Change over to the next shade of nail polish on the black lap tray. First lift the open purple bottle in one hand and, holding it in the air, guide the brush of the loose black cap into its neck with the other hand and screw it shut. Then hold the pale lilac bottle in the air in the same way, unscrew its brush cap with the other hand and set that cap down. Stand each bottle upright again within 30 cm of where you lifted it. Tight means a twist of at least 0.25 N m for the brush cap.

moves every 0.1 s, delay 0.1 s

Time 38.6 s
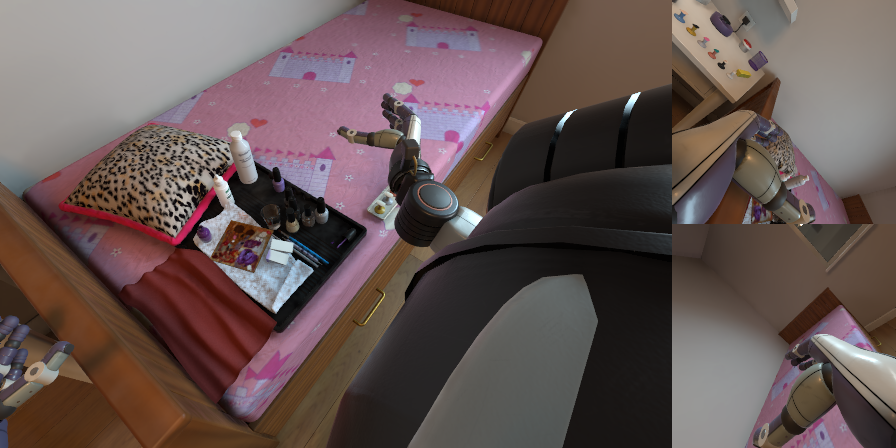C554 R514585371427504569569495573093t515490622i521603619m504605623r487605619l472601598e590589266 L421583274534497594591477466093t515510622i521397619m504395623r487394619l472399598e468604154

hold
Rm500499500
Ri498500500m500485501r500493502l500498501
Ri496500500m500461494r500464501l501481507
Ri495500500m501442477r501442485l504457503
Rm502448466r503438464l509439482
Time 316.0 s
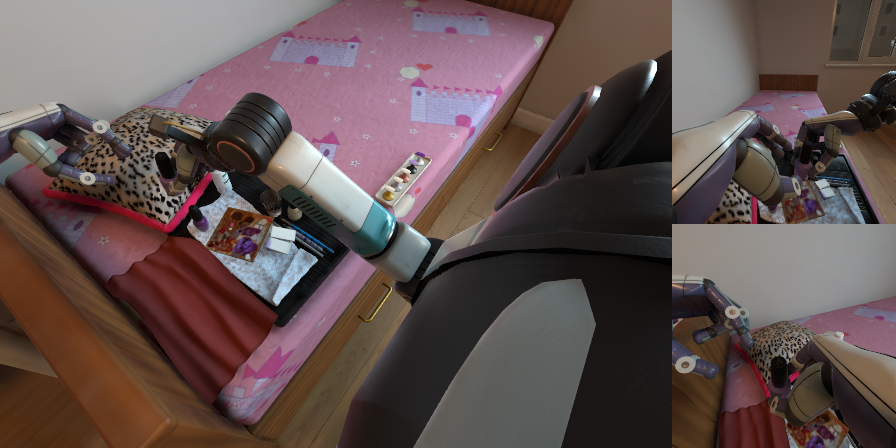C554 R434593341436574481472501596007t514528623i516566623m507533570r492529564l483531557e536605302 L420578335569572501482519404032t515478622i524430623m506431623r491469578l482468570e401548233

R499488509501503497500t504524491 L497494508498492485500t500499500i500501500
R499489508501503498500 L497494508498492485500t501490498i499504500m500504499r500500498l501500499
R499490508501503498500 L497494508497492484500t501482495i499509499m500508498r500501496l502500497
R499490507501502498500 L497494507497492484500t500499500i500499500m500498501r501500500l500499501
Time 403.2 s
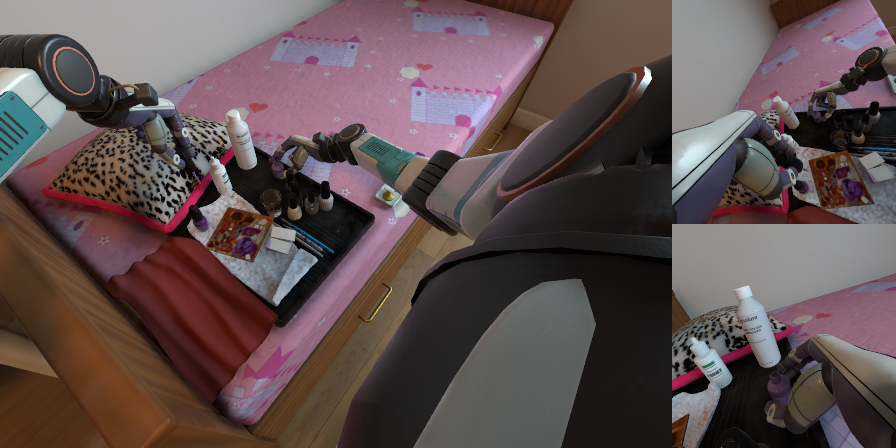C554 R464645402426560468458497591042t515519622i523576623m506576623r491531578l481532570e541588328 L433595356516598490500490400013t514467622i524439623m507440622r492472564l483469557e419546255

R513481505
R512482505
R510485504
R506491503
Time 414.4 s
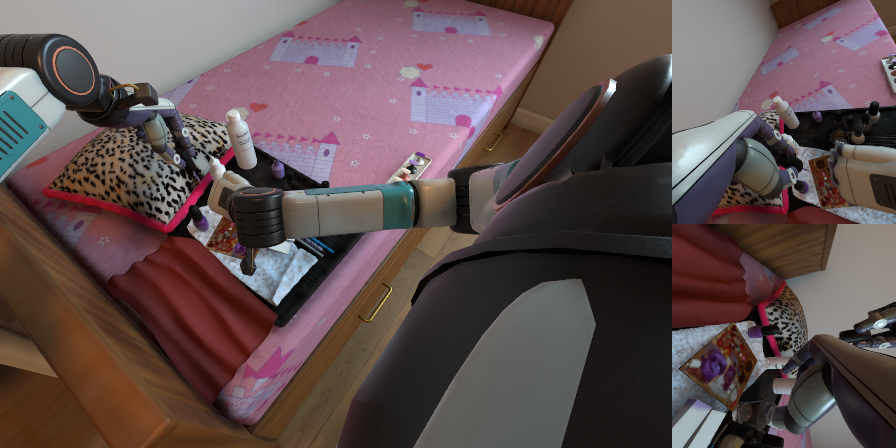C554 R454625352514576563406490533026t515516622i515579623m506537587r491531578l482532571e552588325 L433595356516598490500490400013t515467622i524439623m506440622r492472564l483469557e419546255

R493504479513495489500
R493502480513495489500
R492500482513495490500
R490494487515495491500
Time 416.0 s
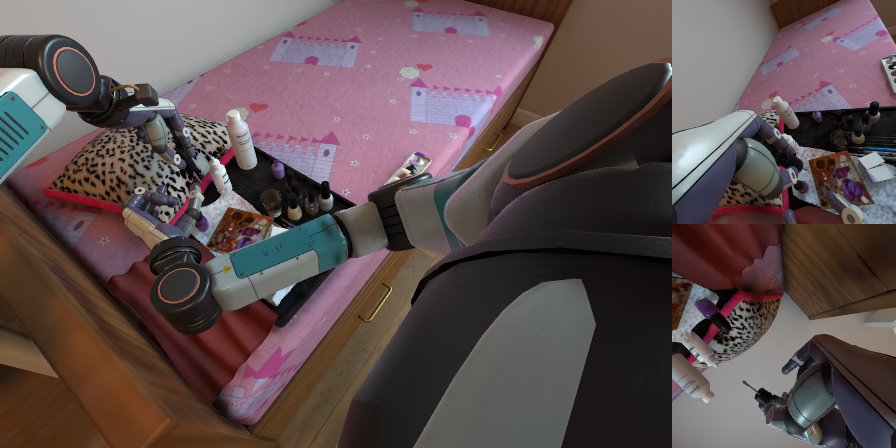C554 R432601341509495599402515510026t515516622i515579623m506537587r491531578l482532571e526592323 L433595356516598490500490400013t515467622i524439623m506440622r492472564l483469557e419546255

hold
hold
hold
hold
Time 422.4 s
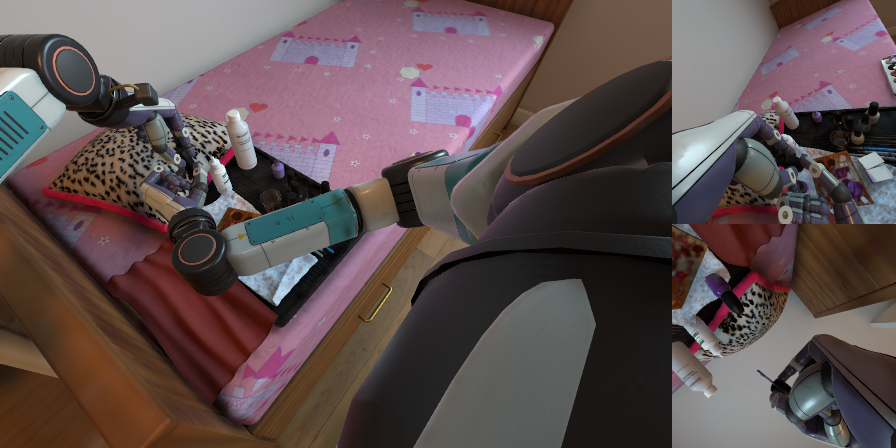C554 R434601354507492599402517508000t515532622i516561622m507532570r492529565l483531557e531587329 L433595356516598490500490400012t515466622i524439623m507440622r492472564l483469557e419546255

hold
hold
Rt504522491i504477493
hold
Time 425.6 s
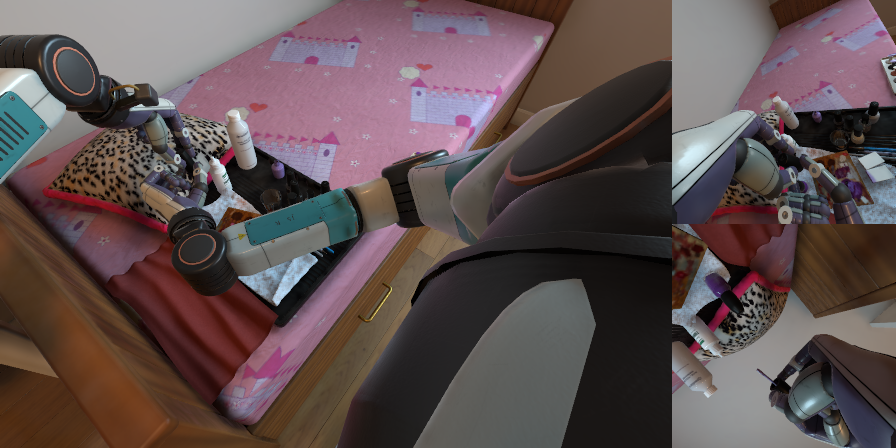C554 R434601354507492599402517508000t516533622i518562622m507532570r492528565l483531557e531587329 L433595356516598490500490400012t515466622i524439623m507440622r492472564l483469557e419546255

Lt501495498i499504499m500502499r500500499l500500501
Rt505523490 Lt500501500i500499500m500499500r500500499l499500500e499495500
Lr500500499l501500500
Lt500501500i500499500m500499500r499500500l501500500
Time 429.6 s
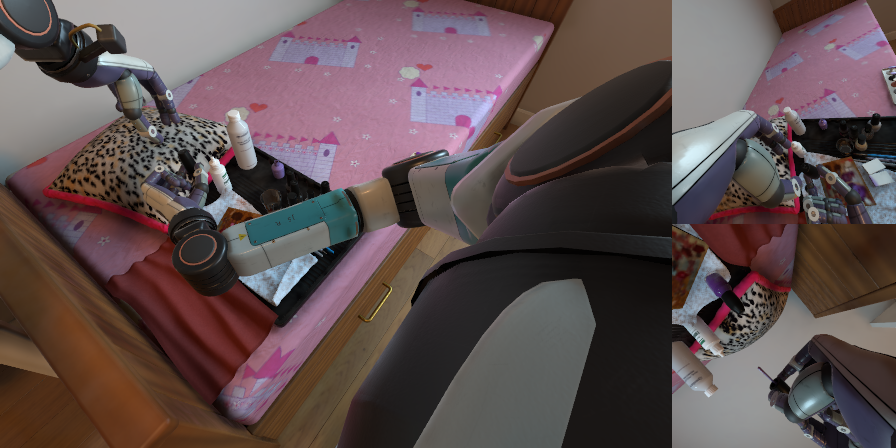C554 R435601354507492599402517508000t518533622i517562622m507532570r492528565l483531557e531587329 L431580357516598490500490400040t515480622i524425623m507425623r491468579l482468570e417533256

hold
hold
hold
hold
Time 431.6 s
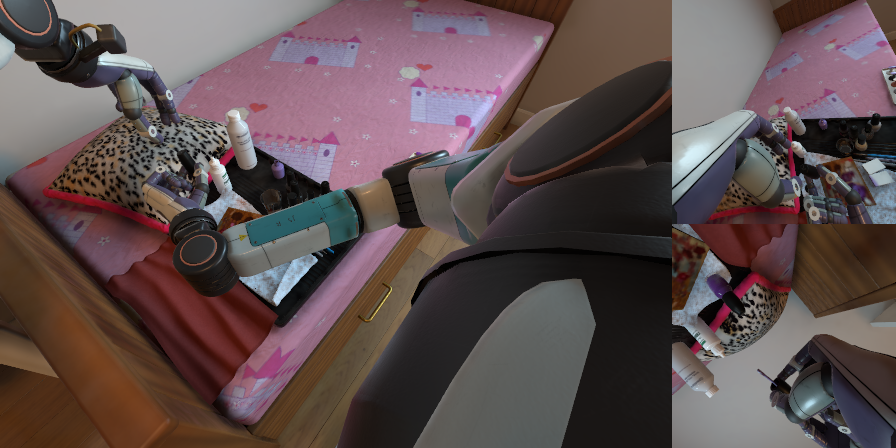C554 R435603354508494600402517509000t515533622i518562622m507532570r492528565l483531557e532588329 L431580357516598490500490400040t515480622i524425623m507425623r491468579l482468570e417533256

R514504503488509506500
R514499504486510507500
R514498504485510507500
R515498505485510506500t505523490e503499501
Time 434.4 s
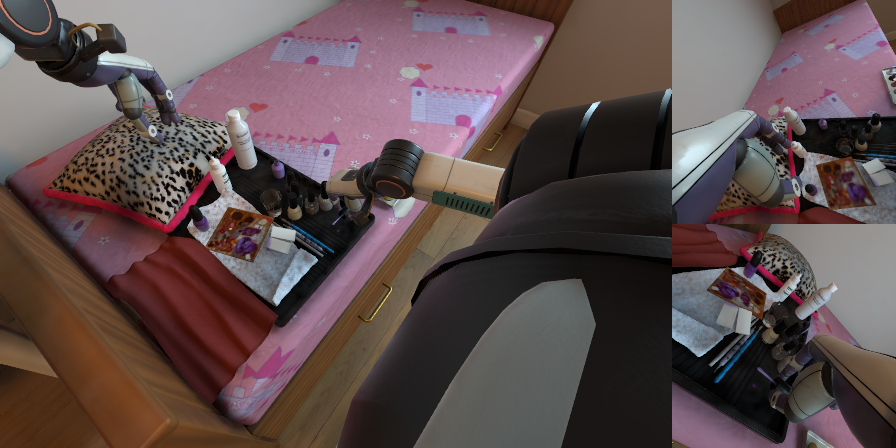C554 R505639359506600508423500564000t517533622i518562622m507532570r492528565l483531557e593578302 L431580357516598490500490400040t515480622i524425623m507425623r491468579l482468570e417533256

hold
hold
hold
hold
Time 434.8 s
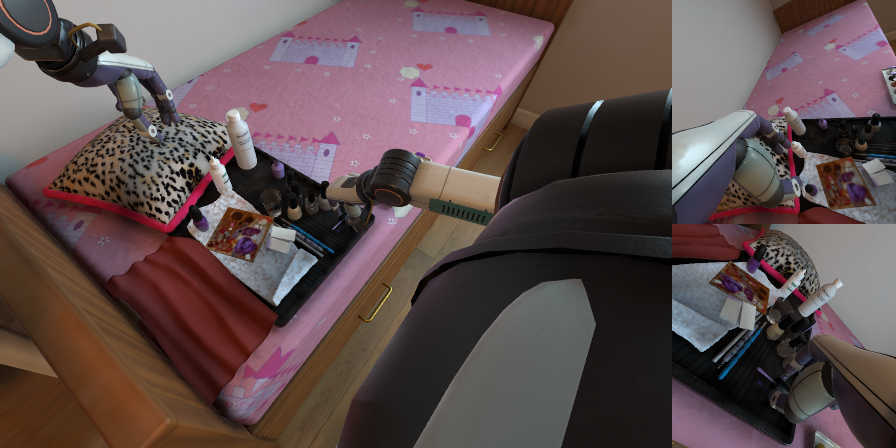C554 R504642359506600508423500564000t517533622i518562622m507532570r492528565l483531557e592579302 L431580357516598490500490400040t515480622i524425623m507425623r491468579l482468570e417533256

hold
hold
hold
hold
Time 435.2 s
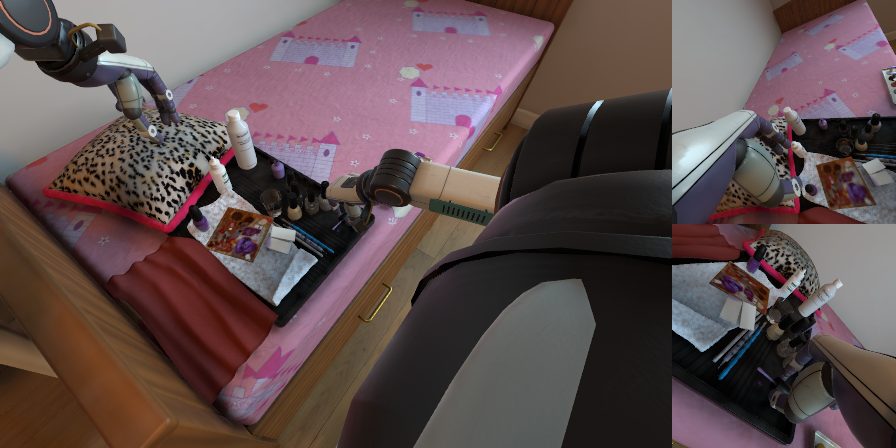C554 R504642359506599508423500564000t517533622i518562622m507532570r492528565l483531557e592579301 L431580357516598490500490400040t515480622i524425623m507425623r491468579l482468570e417533256

hold
hold
hold
hold
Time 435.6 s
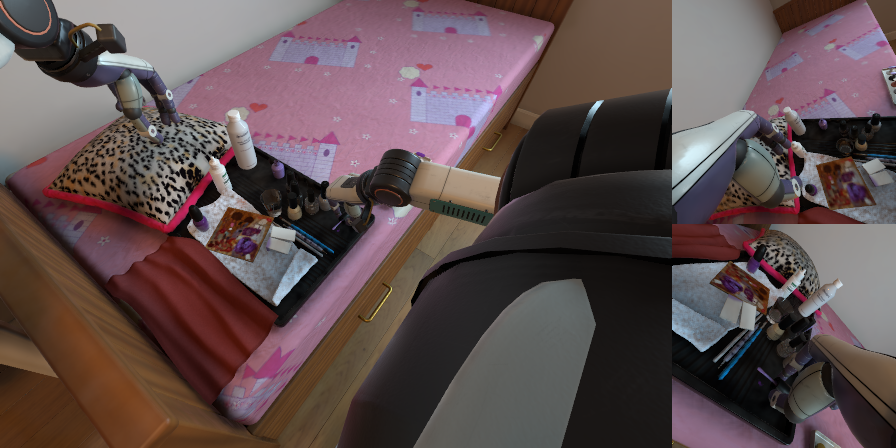C554 R504642359506599508423500564000t517533622i518562622m507532570r492528565l483531557e592579301 L431580357516598490500490400040t515480622i524425623m507425623r491468579l482468570e417533256

hold
hold
hold
hold
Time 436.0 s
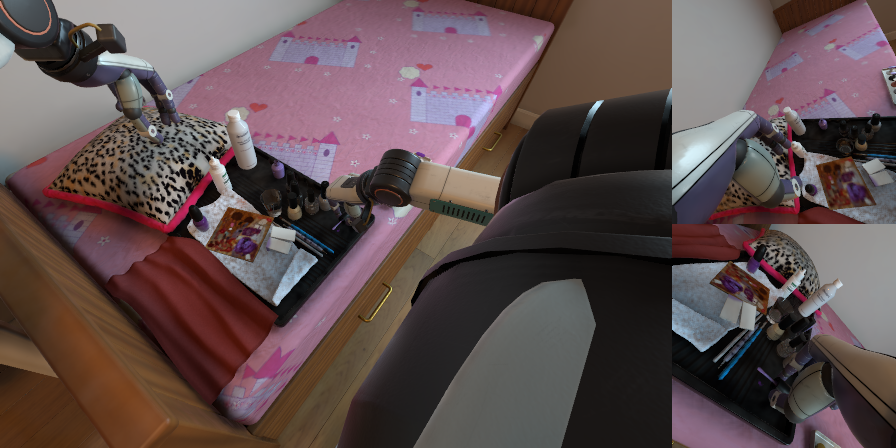C554 R504642359506599508423500564000t517533622i518562622m507532570r492528565l483531557e592579301 L431580357516598490500490400040t515480622i524425623m507425623r491468579l482468570e417533256

hold
hold
hold
hold
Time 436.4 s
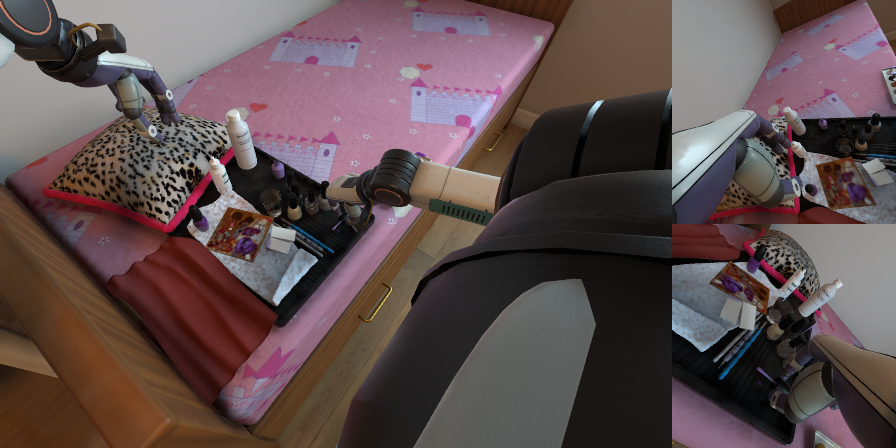C554 R504642359506599508423500564000t517533622i518562622m507532570r492528565l483531557e592579301 L431580357516598490500490400040t515480622i524425623m507425623r491468579l482468570e417533256

hold
hold
hold
hold
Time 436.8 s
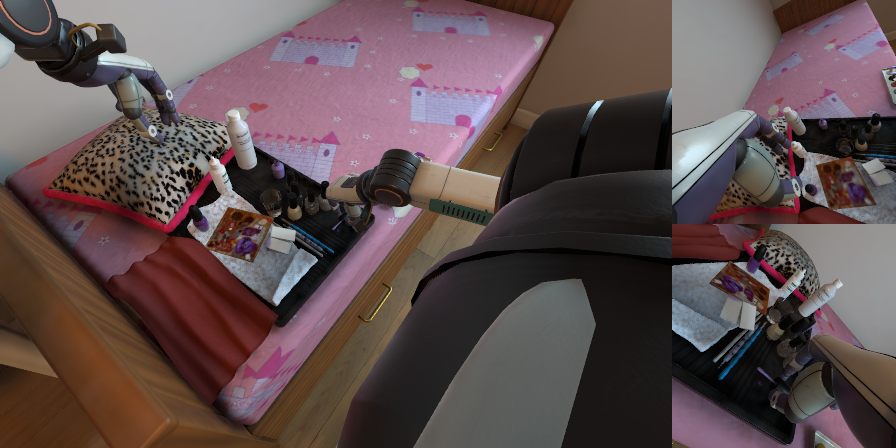C554 R504642359506599508423500564000t517533622i518562622m507532570r492528565l483531557e592579301 L431580357516598490500490400040t515480622i524425623m507425623r491468579l482468570e417533256

hold
hold
hold
hold
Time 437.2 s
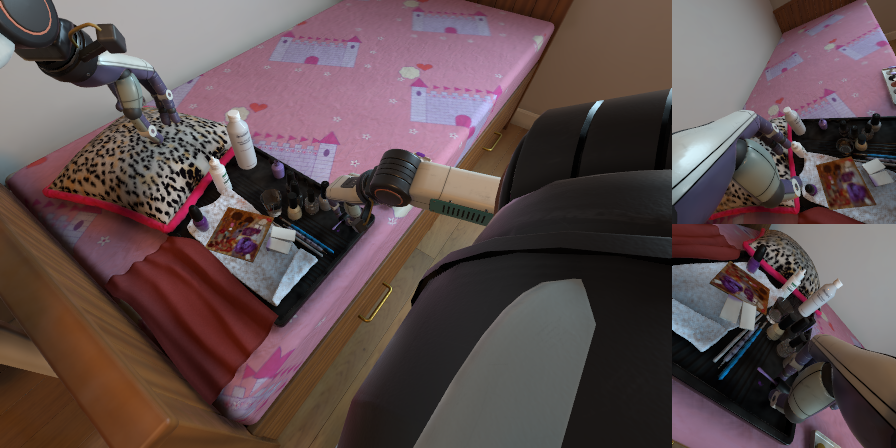C554 R504642359506599508423500564000t517533622i518562622m507532570r492528565l483531557e592579301 L431580357516598490500490400040t515480622i524425623m507425623r491468579l482468570e417533256

hold
hold
hold
hold
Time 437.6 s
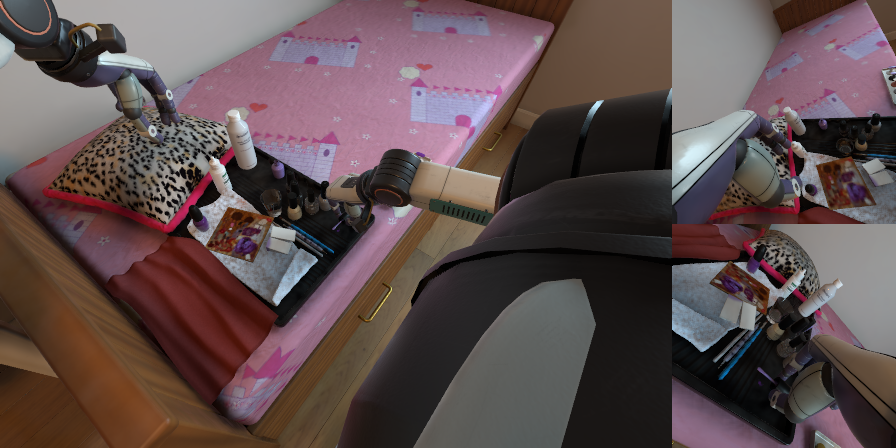C554 R504642359506599508423500564000t517533622i518562622m507532570r492528565l483531557e592579301 L431580357516598490500490400040t515480622i524425623m507425623r491468579l482468570e417533256

hold
hold
hold
hold
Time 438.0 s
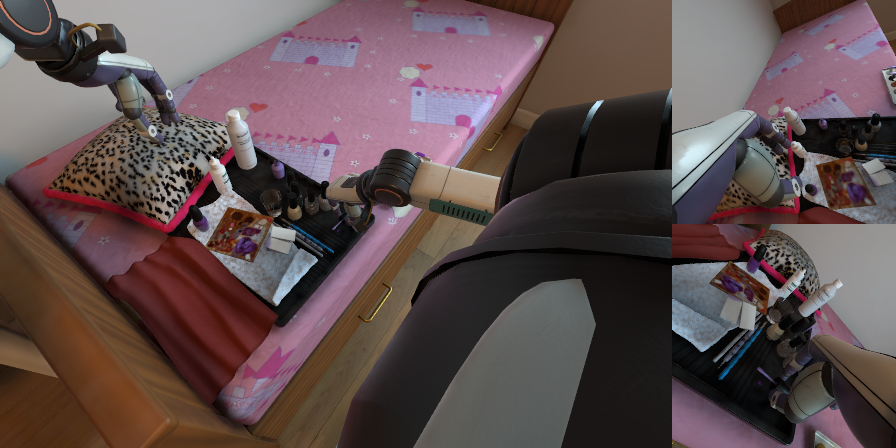C554 R504642359506599508423500564000t517533622i518562622m507532570r492528565l483531557e592579301 L431580357516598490500490400040t515480622i524425623m507425623r491468579l482468570e417533256

hold
hold
hold
hold
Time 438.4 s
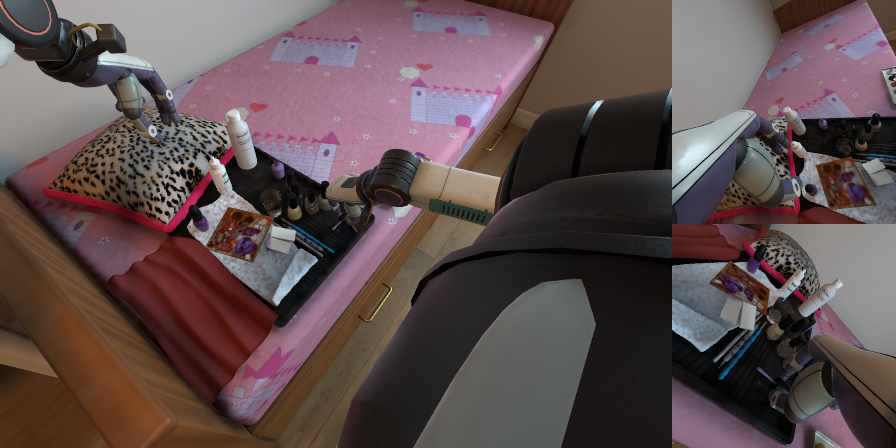C554 R504642359506599508423500564000t517533622i518562622m507532570r492528565l483531557e592579301 L431580357516598490500490400040t515480622i524425623m507425623r491468579l482468570e417533256

hold
hold
hold
hold
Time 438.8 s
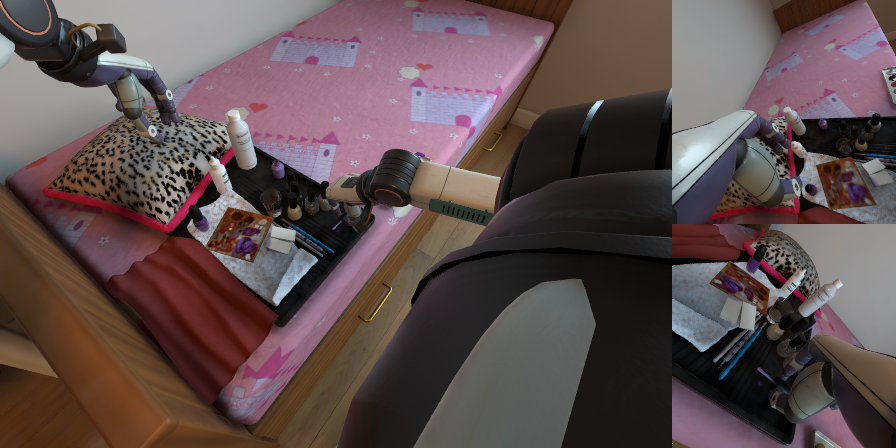C554 R504642359506599508423500564000t517533622i518562622m507532570r492528565l483531557e592579301 L431580357516598490500490400040t515480622i524425623m507425623r491468579l482468570e417533256

hold
R501505500
R501510500
R501512499
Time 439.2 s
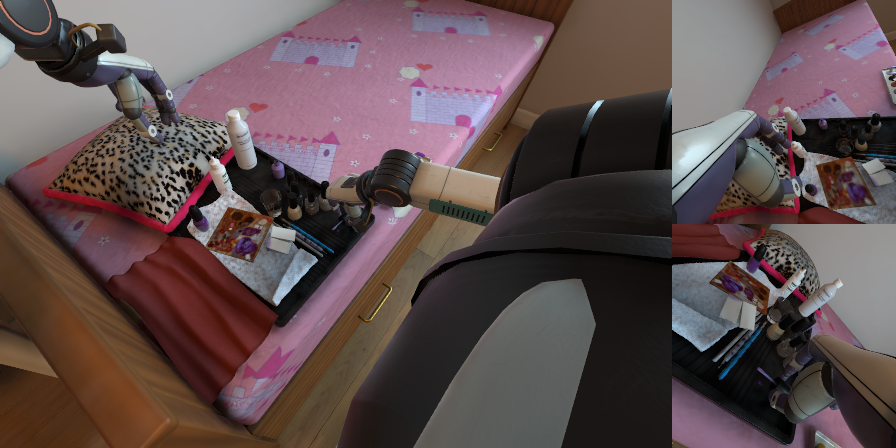C554 R505643359506599508423500564000t517533622i518562622m507532570r492528565l483531557e592579301 L431580357516598490500490400040t515480622i524425623m507425623r491468579l482468570e417533256

R501512499
R500507500
hold
hold
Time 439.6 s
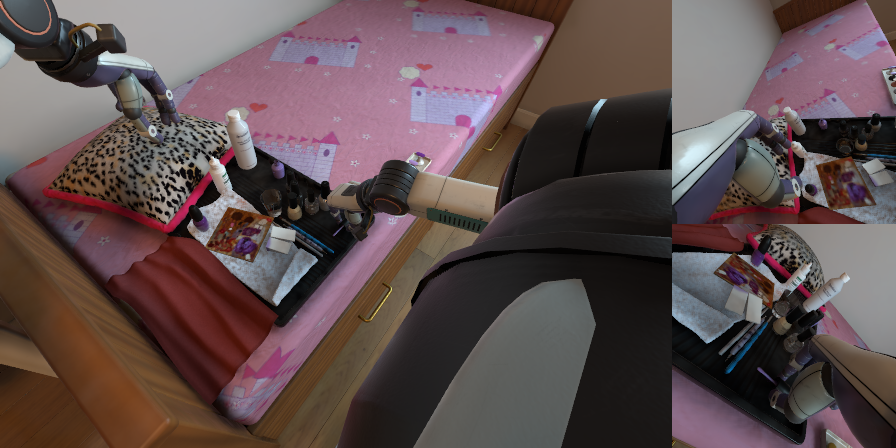C554 R505647359506600508423500564000t517533622i518562622m507532570r492528565l483531557e590581300 L431580357516598490500490400040t515480622i524425623m507425623r491468579l482468570e417533256

hold
hold
hold
hold
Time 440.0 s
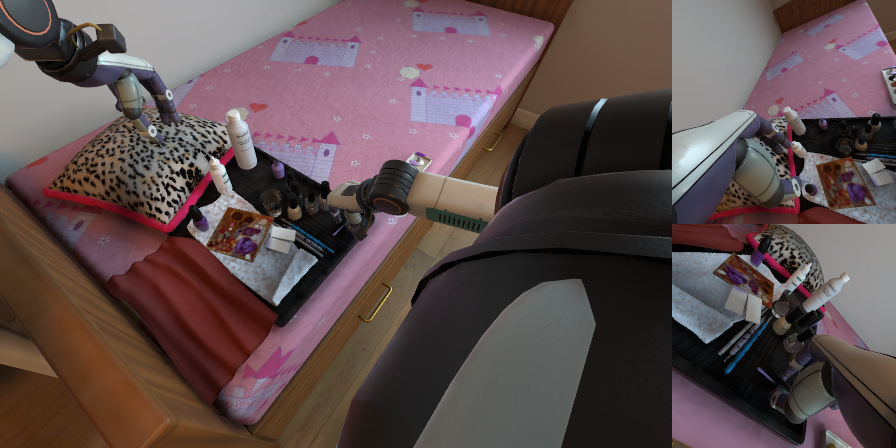C554 R505647359506599508423500564000t517533622i518562622m507532570r492528565l483531557e590581300 L431580357516598490500490400040t515480622i524425623m507425623r491468579l482468570e417533256

R501499501
hold
hold
hold
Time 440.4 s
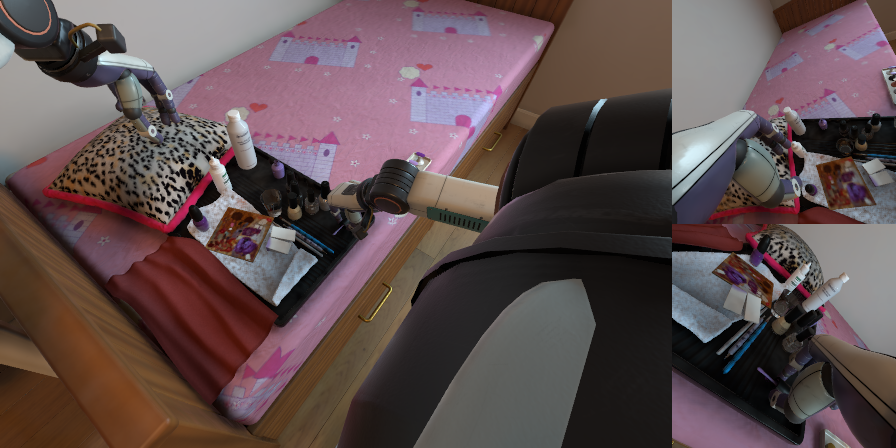C554 R505647359506599508423500564000t517533622i518562622m507532570r492528565l483531557e591581300 L431580357516598490500490400040t515480622i524425623m507425623r491468579l482468570e417533256

hold
hold
R500500499
R500501499
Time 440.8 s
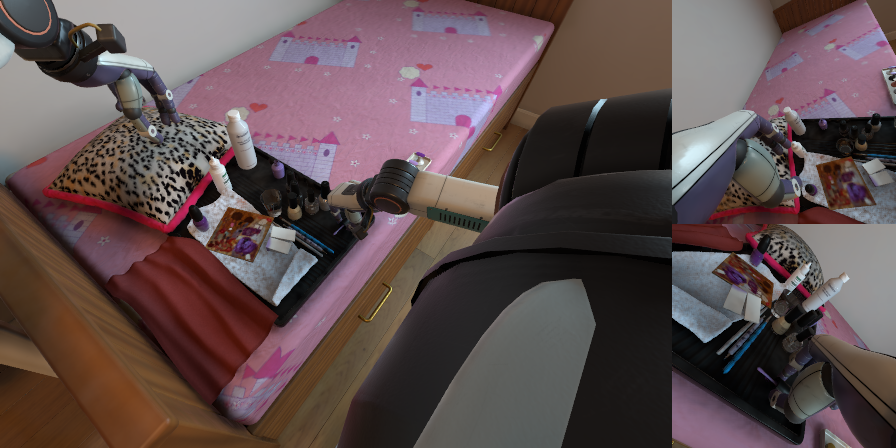C554 R505647359506599508423500564000t517533622i518562622m507532570r492528565l483531557e591581300 L431580357516598490500490400040t515480622i524425623m507425623r491468579l482468570e417533256

R499502499
R499503500
R500503500
R500502500
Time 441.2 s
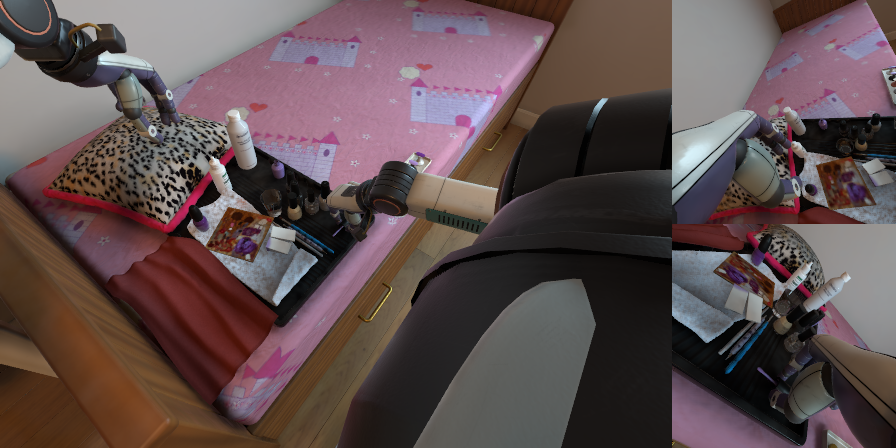C554 R505648359506599508423500564000t517533622i518562622m507532570r492528565l483531557e590582300 L431580357516598490500490400040t515480622i524425623m507425623r491468579l482468570e417533256

R500502499
R500504499500501500500
R501504500
R500499500500500500500
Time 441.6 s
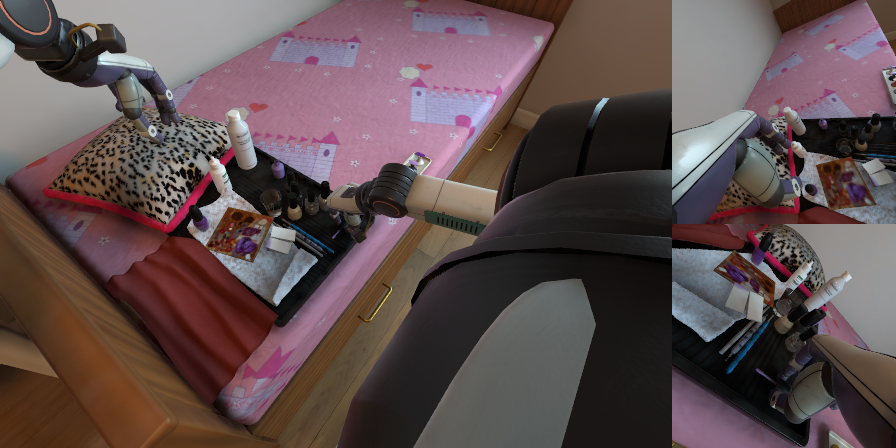C554 R504649359506599508423499564000t517533622i517562622m507532570r492528565l483531557e590582300 L431580357516598490500490400040t515480622i524425623m507425623r491468579l482468570e417533256

R501499500
hold
hold
hold
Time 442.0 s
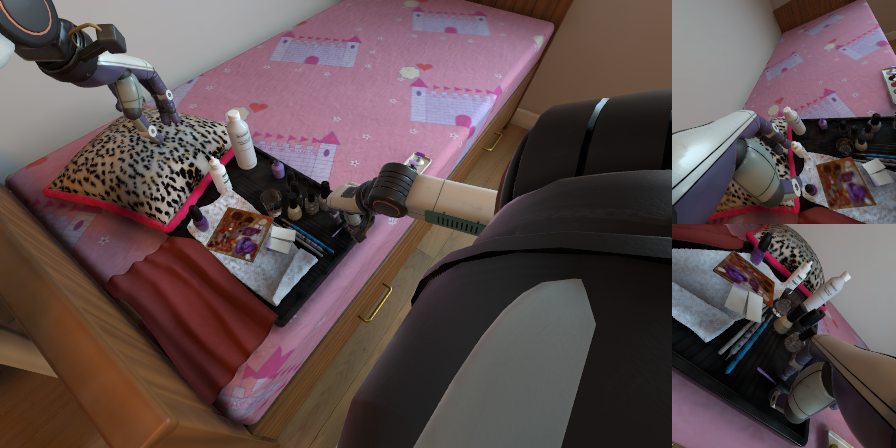C554 R505649359506599508423499564000t517533622i517562622m507532570r492528565l483531557e590582300 L431580357516598490500490400040t515480622i524425623m507425623r491468579l482468570e417533256

hold
hold
hold
Rt502521491
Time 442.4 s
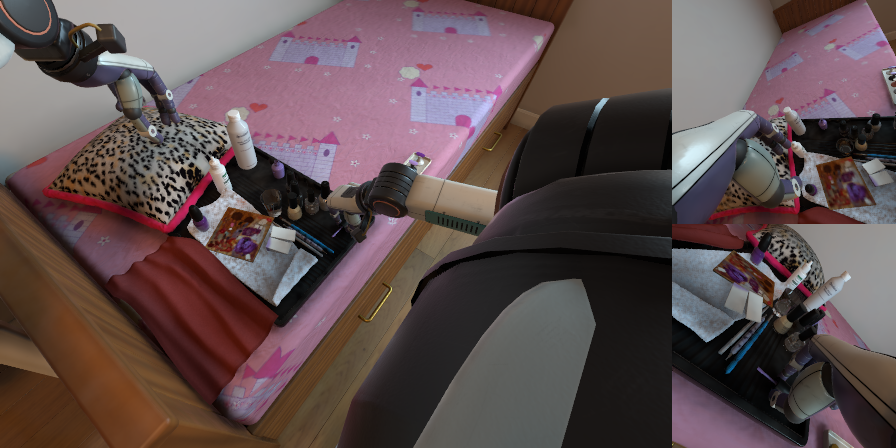C554 R505649359506599508423499564000t517533622i517562622m507532570r492528565l483531557e590582300 L431580357516598490500490400040t515480622i524425623m507425623r491468579l482468570e417533256

Rt501510496i500489497r500500499
Rt501500500i500501500r500500499
Rt500499500r499500500
Rt500499500i501500500r499500500
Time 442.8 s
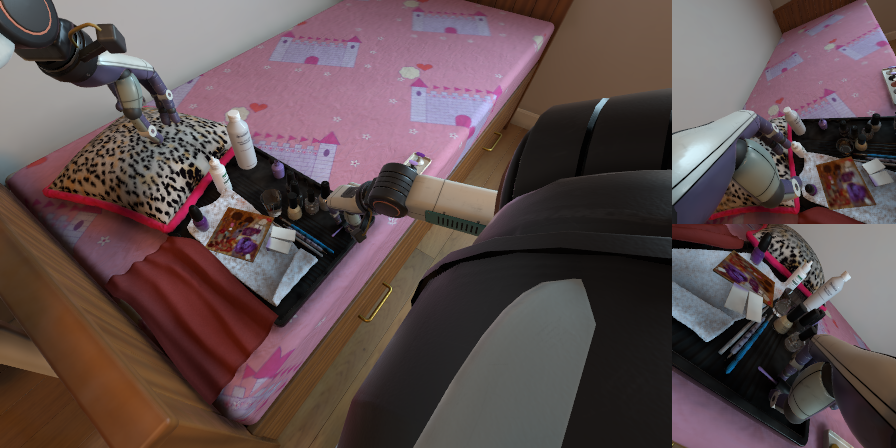C554 R505649359506599508423499564000t517533622i516564622m507532570r492528565l483531557e590582300 L431580357516598490500490400040t515480622i524425623m507425623r491468579l482468570e417533256

Ri501500500r500500499
Rt500499500i500501500r500500499
Rt499494500i499504501m500500502r500500501l500500501
Rt498491500i498508500m500502508r500501505l500500506
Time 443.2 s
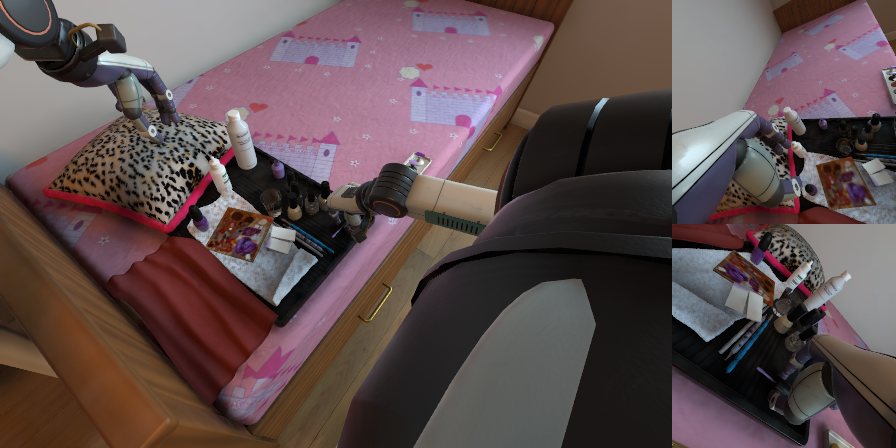C554 R505649359506599508423500564002t518532622i518565623m507532570r492528565l483531557e590582300 L431580357516598490500490400040t515480622i524425623m507425623r491468579l482468570e417533256

Rm500502509r500501506l500500505
Ri499503500m500502510l500501509
Rt499499500i499500500m499502506r500501503l500500505
Rm499502505r500501503
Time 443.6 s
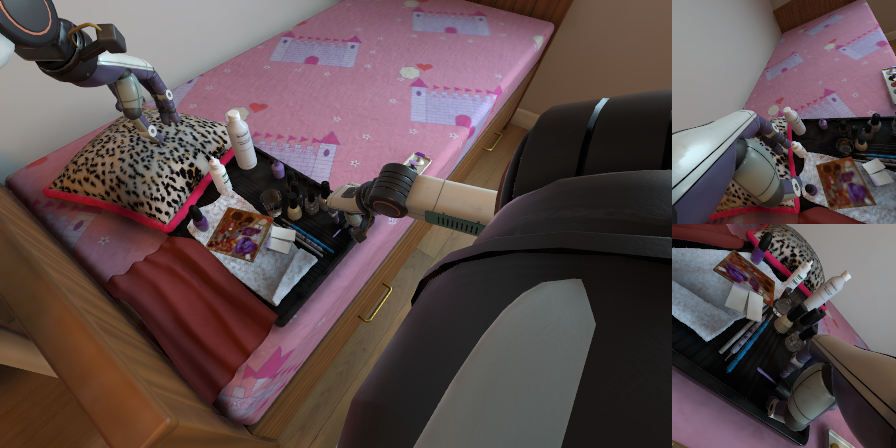C554 R505649359506599508423500564015t516523622i516572623m507534581r492529572l483531564e590582300 L431580357516598490500490400040t515480622i524425623m507425623r491468579l482468570e417533256

Rr499501503l500501502
Rm500501503r499501503l500501502
Rr499501503l500501502
Rm500501502r500501503l500501502
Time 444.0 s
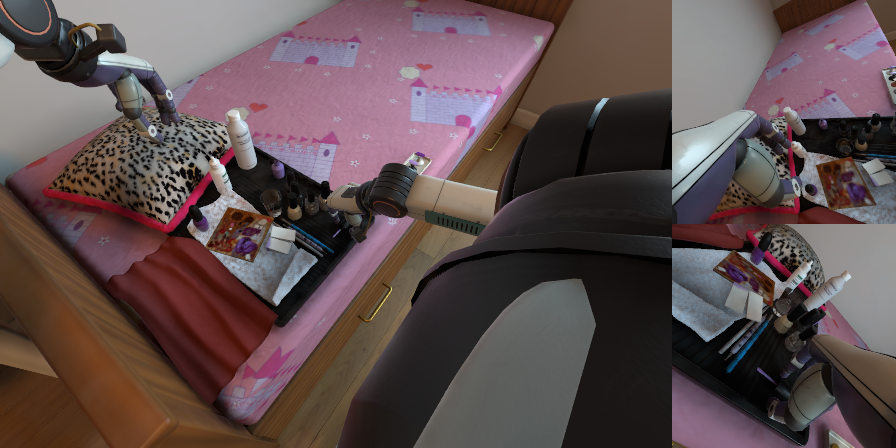C554 R505649359506599508423500564016t515523622i515572623m506536584r491530575l482532566e590582300 L431580357516598490500490400040t515480622i524425623m507425623r491468579l482468570e417533256

Rl500501502
Rm500500501l500501502
Rm500500501l500500503
hold
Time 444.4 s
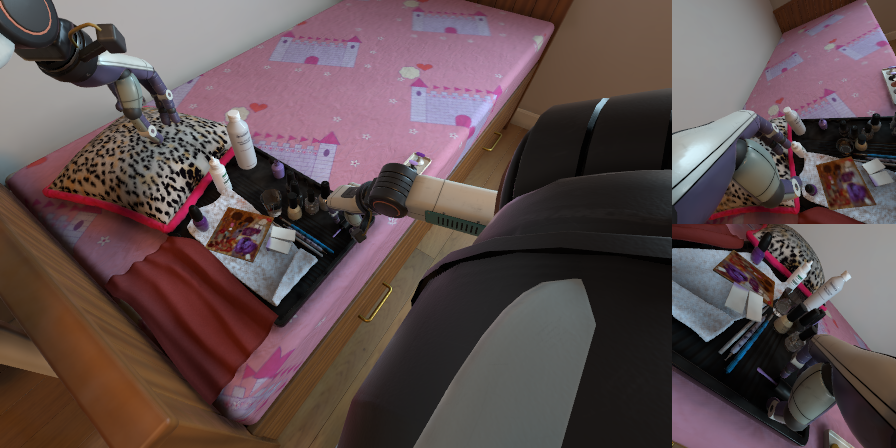C554 R505649359506599508423500564016t515523622i515572623m506537586r491531578l482533569e590582300 L431580357516598490500490400040t515480622i524425623m507425623r491468579l482468570e417533256

Rl500500501
Rl500500501
hold
hold
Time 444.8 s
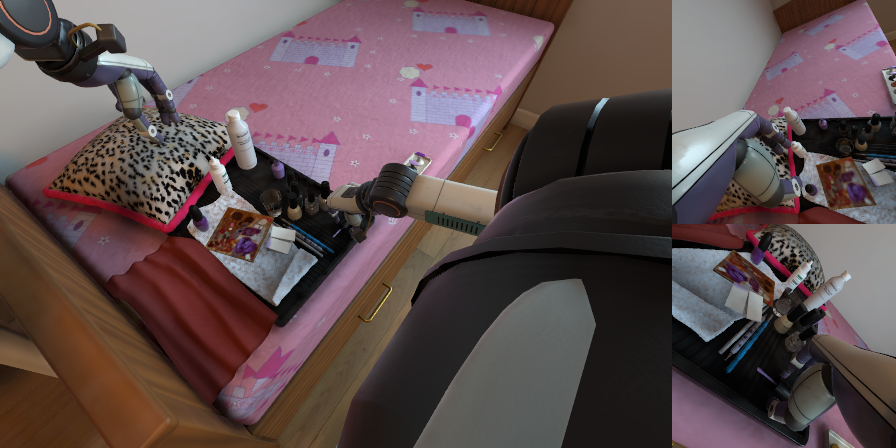C554 R505649359506599508423500564016t515523622i515572623m506536587r491532579l482532570e590582300 L431580357516598490500490400040t515480622i524425623m507425623r491468579l482468570e417533256

hold
hold
hold
hold
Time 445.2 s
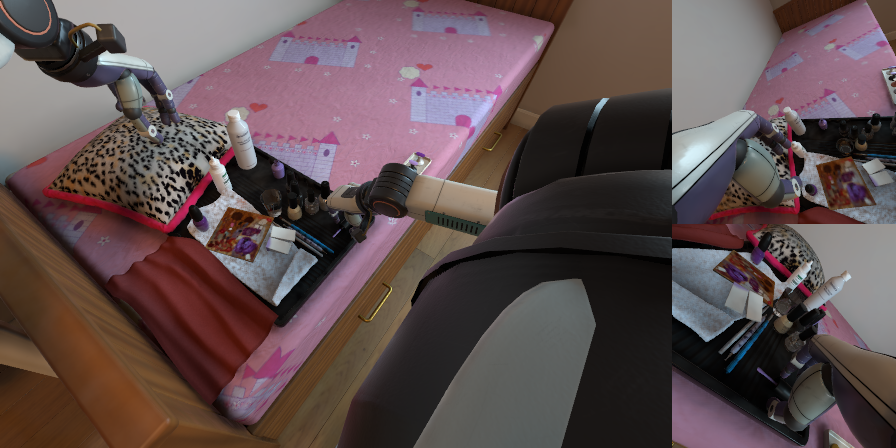C554 R505649359506599508423500564016t515523622i515572623m506536587r491532579l482532571e590582300 L431580357516598490500490400040t515480622i524425623m507425623r491468579l482468570e417533256

hold
hold
hold
hold
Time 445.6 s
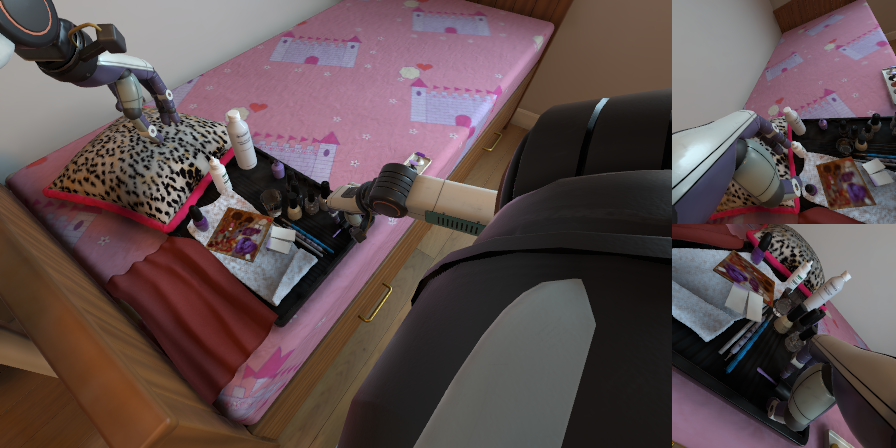C554 R505649359506599508423500564016t515523622i515572623m506536587r491532579l482532571e590582300 L431580357516598490500490400040t515480622i524425623m507425623r491468579l482468570e417533256

hold
R500498500
R500492499
R501482499
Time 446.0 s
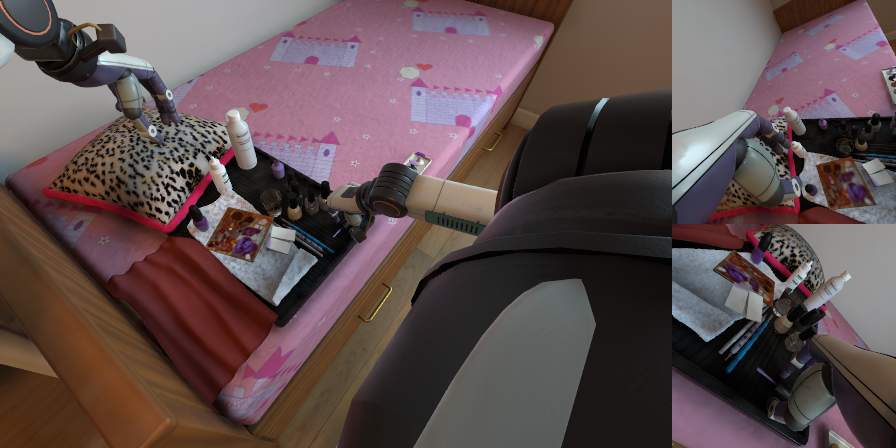C554 R505649359506599508423500564016t515523622i515572623m506536587r491532579l482532571e590582300 L431580357516598490500490400040t515480622i524425623m507425623r491468579l482468570e417533256

R502473498
R504467497
R506466495
R507468494
